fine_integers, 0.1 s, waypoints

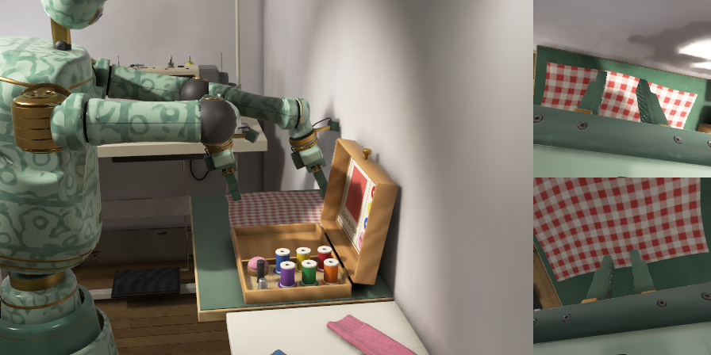R 480 33 51, 28 -2 -96, -5 -100 0, 23. L 702 37 53, 39 0 -92, -3 -100 -2, 40. Base. Camera 327 -1482 619, 14 93 -33, 99 -15 0
48023,3295,5053,30977,-699,4465,2283,70215,3659,5297,-30663,581,-6292,4001,0,0,0

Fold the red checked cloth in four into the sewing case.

48023,3295,4453,30979,-703,4457,3983,70185,3462,4897,-30696,465,-6175,4001,31,21,1
